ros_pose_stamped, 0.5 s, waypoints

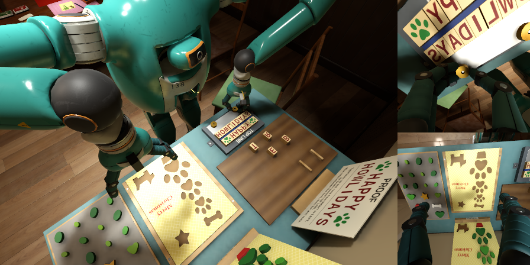R 372 -289 264, 0 0 -100, 0 100 0, 126, tips 0 -75 146, 12 74 147, -12 74 147. L 257 149 35, -1 -1 -100, -60 -80 1, 17, tips 0 18 145, 12 -17 146, -12 -16 147. Base. Camera 572 -279 664, -43 31 -85, 63 78 -3
right_pose: {position: {x: 0.3716, y: -0.2891, z: 0.2644}, orientation: {x: -0.001, y: -1.000, z: 0.000, w: 0.001}}
right_gripper: {position: 0.1261}
right_thumb: {thumb_x: 0.0000, thumb_y: -0.0749, thumb_z: 0.1456}
right_index: {index_x: 0.0115, index_y: 0.0736, index_z: 0.1467}
right_middle: {middle_x: -0.0115, middle_y: 0.0736, middle_z: 0.1467}
left_pose: {position: {x: 0.2570, y: 0.1492, z: 0.0349}, orientation: {x: 0.948, y: -0.318, z: -0.002, w: 0.005}}
left_gripper: {position: 0.0173}
left_thumb: {thumb_x: 0.0000, thumb_y: 0.0179, thumb_z: 0.1454}
left_index: {index_x: 0.0115, index_y: -0.0173, index_z: 0.1463}
left_middle: {middle_x: -0.0115, middle_y: -0.0158, middle_z: 0.1465}
base: {forward: 0.0000, left: 0.0000, turn_left: 0.000}

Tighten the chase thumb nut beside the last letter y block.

right_pose: {position: {x: 0.3715, y: -0.2892, z: 0.2651}, orientation: {x: -0.001, y: -1.000, z: -0.001, w: 0.000}}
left_pose: {position: {x: 0.2560, y: 0.1506, z: 0.0350}, orientation: {x: 0.640, y: -0.768, z: -0.001, w: 0.004}}
left_gripper: {position: 0.0021}
left_thumb: {thumb_x: 0.0000, thumb_y: 0.0088, thumb_z: 0.1424}
left_index: {index_x: 0.0115, index_y: -0.0104, index_z: 0.1443}
left_middle: {middle_x: -0.0115, middle_y: -0.0098, middle_z: 0.1445}
base: {forward: -0.0001, left: -0.0002, turn_left: 0.000}
